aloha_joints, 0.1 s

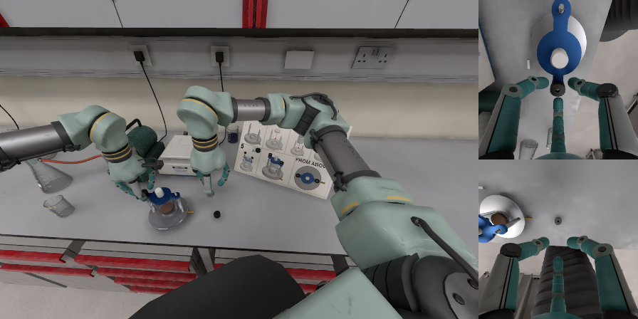R joints 97 28 -82 113 -122 121 8, 430 -91 179, 0 0 -100, -81 -59 0, 34, tips 0 -25 147, 22 12 147, -22 12 147. L joints 104 26 -104 91 -108 99 -139, 533 119 135, 0 0 -100, -99 -16 0, 36, tips 0 26 146, 23 -13 147, -22 -13 147. Torso joints 405. Base. Head -24 40. Camera 105 -35 551, 70 -31 -65, -41 -91 0
[1.813, 0.453, -1.815, 1.587, -1.888, 1.720, -2.417, 0.25, 0.000, 0.026, 0.146, 0.023, -0.013, 0.147, -0.022, -0.013, 0.147, 1.688, 0.492, -1.434, 1.974, -2.127, 2.105, 0.144, 0.24, 0.000, -0.025, 0.147, 0.022, 0.012, 0.147, -0.022, 0.012, 0.147, 0.405, 0.000, 0.000, 0.000, -0.419, 0.697]

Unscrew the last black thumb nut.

[1.806, 0.452, -1.816, 1.588, -1.891, 1.715, -2.412, 0.18, 0.000, 0.021, 0.146, 0.018, -0.010, 0.147, -0.017, -0.010, 0.147, 1.688, 0.493, -1.434, 1.974, -2.127, 2.105, 0.144, 0.24, 0.000, -0.025, 0.147, 0.021, 0.012, 0.147, -0.022, 0.012, 0.146, 0.405, 0.000, 0.000, 0.000, -0.418, 0.697]
